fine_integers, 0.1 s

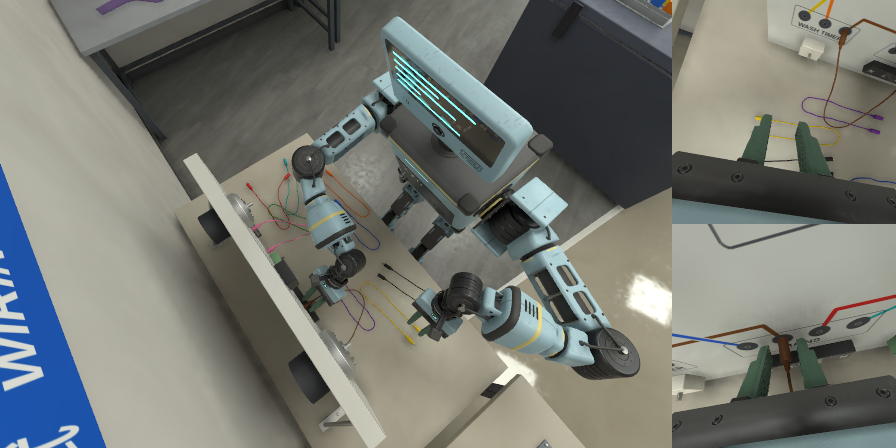R 605 60 150, 75 -1 -66, -1 -100 0, 30. L 406 303 254, 42 3 -91, 8 -100 0, 30. Base. Camera 609 219 1133, -22 -30 -93, -80 60 -1
60462,6029,14985,28611,-73,12838,3023,40585,30318,25410,-30468,-1264,-6786,2954,0,0,0

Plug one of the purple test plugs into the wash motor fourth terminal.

59880,5884,15485,28611,-81,12836,3022,40594,30312,25403,-30468,-1264,-6783,2954,0,-6,-2
